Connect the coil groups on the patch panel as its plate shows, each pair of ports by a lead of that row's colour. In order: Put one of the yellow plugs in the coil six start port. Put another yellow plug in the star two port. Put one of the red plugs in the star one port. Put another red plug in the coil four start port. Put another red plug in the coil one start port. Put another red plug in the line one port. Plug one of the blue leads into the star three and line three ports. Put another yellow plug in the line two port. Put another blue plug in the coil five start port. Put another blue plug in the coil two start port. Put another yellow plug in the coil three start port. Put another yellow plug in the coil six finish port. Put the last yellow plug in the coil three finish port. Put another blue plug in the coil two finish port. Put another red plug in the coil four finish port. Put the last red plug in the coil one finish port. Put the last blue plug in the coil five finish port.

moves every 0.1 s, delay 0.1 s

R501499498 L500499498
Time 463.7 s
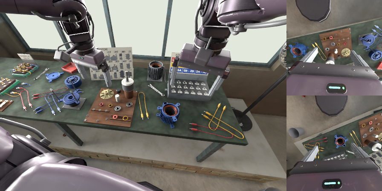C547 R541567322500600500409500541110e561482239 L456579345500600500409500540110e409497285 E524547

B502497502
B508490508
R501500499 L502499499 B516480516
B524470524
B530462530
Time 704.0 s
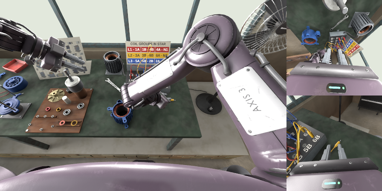C554 R538638346562565544558500419023e538535306 L438587352562574526494472596023e376539259 E502555

hold
R501500499500501500503
R504501500500509504500
R508502500501518508500
R511504501501525509500
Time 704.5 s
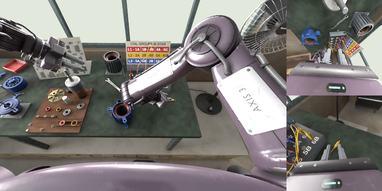C554 R539638347563567539551502414023e539536307 L438587352562574526494472596023e376539260 E502555

R512507501500528508500e504512503
R511510500500526505500e497515501
R508513500501520503500e495519501
R505512499501511502500e495517501
R503508499500504501474e496510500
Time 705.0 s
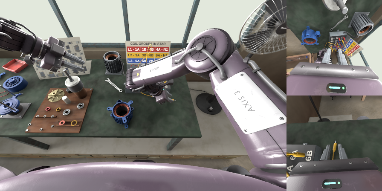C554 R544644347567574511509507401026e542542308 L438587351562574526494472596023e376539259 E502555

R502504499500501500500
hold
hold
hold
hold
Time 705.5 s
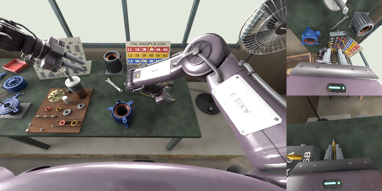C554 R544645348567574509507507400009e541545308 L438587352562574526494472596023e376539260 E502555

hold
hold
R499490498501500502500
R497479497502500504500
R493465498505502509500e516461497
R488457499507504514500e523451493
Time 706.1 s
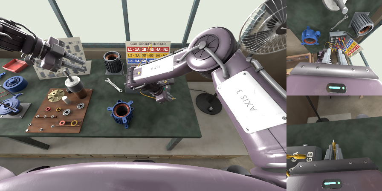C554 R543641347565575511506508401009e544540308 L438587351562574526494472596023e376539259 E502555

R484456502509505519500e537458493
R482462505510505521500
R481468508510506523500
R479472508509507524500
R477478509509507525500
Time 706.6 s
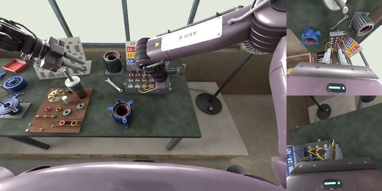C554 R534620349537591520492525404008e564519304 L438587352562574526494472596023e375539259 E502555

R475484510508507525500
R474489512507507525500
R473492513507507526500
R473495513506507526500e530517496
R473495513505507526500e527519496
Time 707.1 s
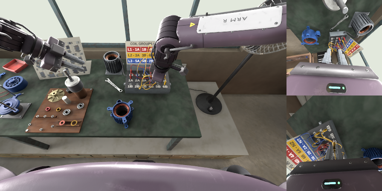C554 R520612356495595532465529411008e585521300 L438587352562574526494472596023e375539259 E502555

R472496512504506527500e524523497
R472498513503506527500
R474504515503505527500
R476511517502505525500
R482527515501504519500
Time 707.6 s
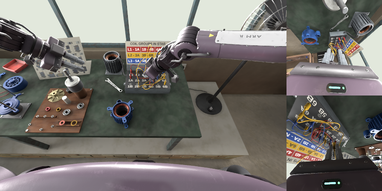C554 R504611364456580541444511418008e597534299 L438587352562574526494472596023e375539259 E502555

R488539510501502512500e497535506
R495536504501501506500e496524504
R500524499e496514503
R506512496e501508500
R511503496e505502497
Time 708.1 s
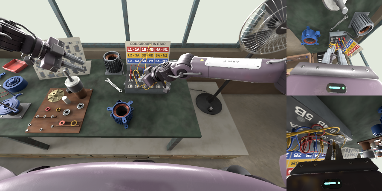C554 R499627369442569544439500421008e598549300 L438587351562574526494472596023e375539259 E502555

R514501496e508500495
R514500496e507498495
R509500497
hold
hold
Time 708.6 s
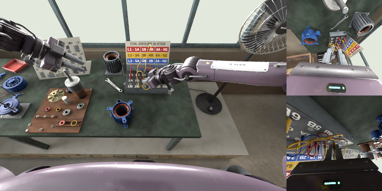C554 R504628368442569544439500420008e602548298 L438587351562574526494472596023e375539259 E502555

hold
hold
R497499502
R495500505500499501500
R498500502
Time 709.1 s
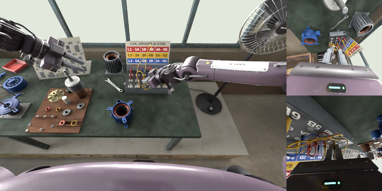C554 R503627368442569544439501420008e601548298 L438587351562574526494472596023e375539259 E502555

R504499496
R509499490
R513499489
R511499490
R507499493
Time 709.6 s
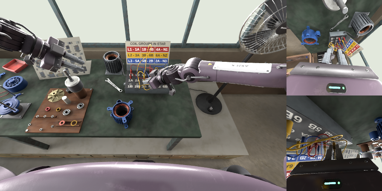C554 R506628366441568544440500420008e604549296 L438587351562574526494472596023e375539259 E502555

R500499499
R494499505
R492498507
R494498506
hold
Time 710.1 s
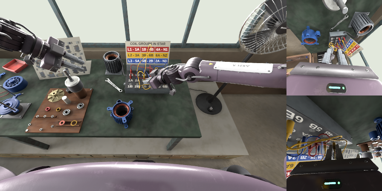C554 R505627367441568544440500420008e603549297 L438587352562574526494472596023e375539259 E502555

hold
hold
hold
R504500498500501500500
R507500497
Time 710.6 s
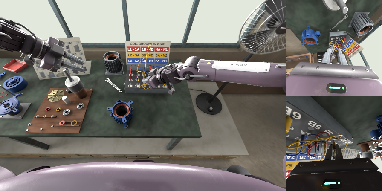C554 R504627368441568544440500420008e602549297 L438587351562574526494472596023e375539259 E502555

R506501497
R503502498
R499502499
R496500501
R493500503
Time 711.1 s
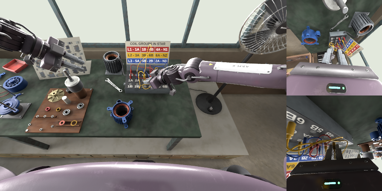C554 R506628367442568544439500420008e603550297 L438587351562574526494472596023e375539259 E502555

R491500505e488500508
R490499505e488499508
R488499505e488501507
R491499504
R496499502
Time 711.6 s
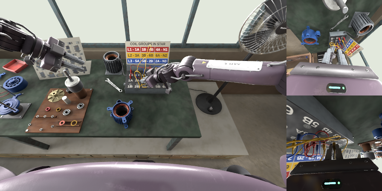C554 R501628370442568544439500420008e599549300 L438587352562574526494472596023e375539259 E502555

R503499498
R510498494
R513498492
R512498493
R507498495
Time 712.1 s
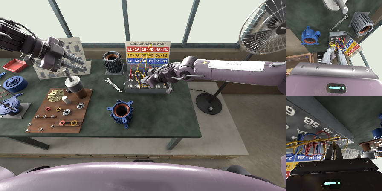C554 R503628369442568544439500421008e601549298 L438587351562574526494472596023e375539259 E502555

R503499498
hold
hold
hold
R501499499501500501500
R501500499
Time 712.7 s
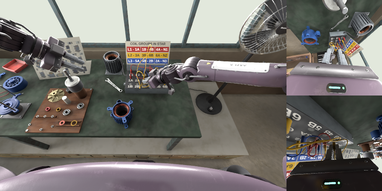C554 R504628368442568544439500420008e602549297 L438587351562574526494472596023e375539259 E502555

R502502498
R502505498500501499500
R502506498
R502507498499500499500
hold
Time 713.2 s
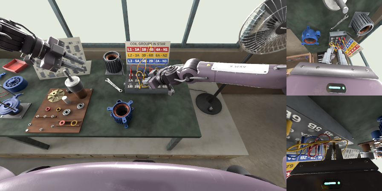C554 R504628368442567546439501421008e603550298 L438587352562574526494472596023e375539260 E502555

hold
R501503499503500504500
R500499499506500509500
R500499500505500507500
R500501500
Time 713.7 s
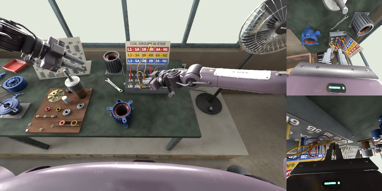C554 R505628368437560549439500421008e605553295 L438587352562574526494472596023e375539260 E502555

R500504498
R501506498499500499500e496500503
R502505498e495498504
hold
hold
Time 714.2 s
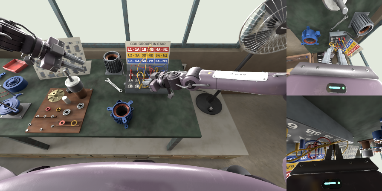C554 R504630368436559549439500421008e605554295 L438587351562574526494472596023e375539259 E502555

hold
R503506497501500501500
R504511497
R505518496499500499500
R506522495497500496500
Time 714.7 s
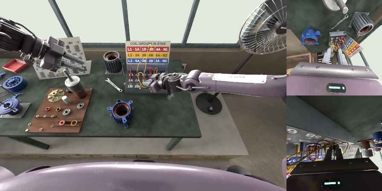C554 R504631368435557551439501421008e605556295 L438587352562574526494472596023e375539260 E502555

R507523495
R507524495495500495500
hold
hold
R504511497497500497500
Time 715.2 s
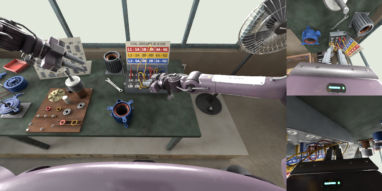C554 R505631369434555551439501421008e606557296 L438587352562574526494472596023e375539261 E502555

R501501499499500499500
R501499499e498495502
R501498499
hold
hold
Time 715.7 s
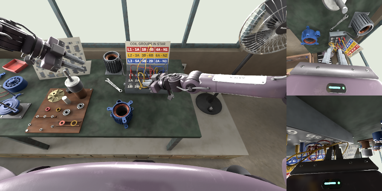C554 R504631368434556550439500421008e606556294 L438587352562574526494472596023e375539259 E502555

R501498499500500500512
hold
hold
hold
hold
hold
